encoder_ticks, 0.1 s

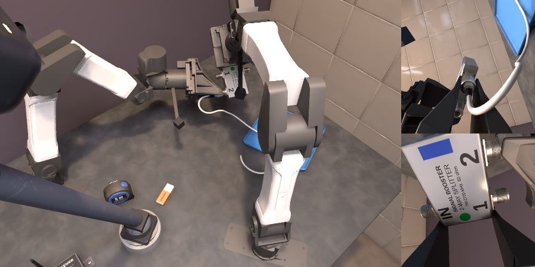R joints 26 11 83 43 88 -4, 466 -103 198, 60 32 -73, -49 87 -2, 59. L joints 36 20 125 -51 57 59, 390 -88 153, 36 -93 -6, 44 22 -87, 19. Camera -240 -221 783, 60 17 -78, 28 -96 0
2339,2170,2994,2541,3053,2004,59,2452,2271,3469,1473,2696,2716,19

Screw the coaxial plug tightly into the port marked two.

2339,2170,2994,2541,3053,2003,49,2483,2213,3463,1576,2761,2458,9
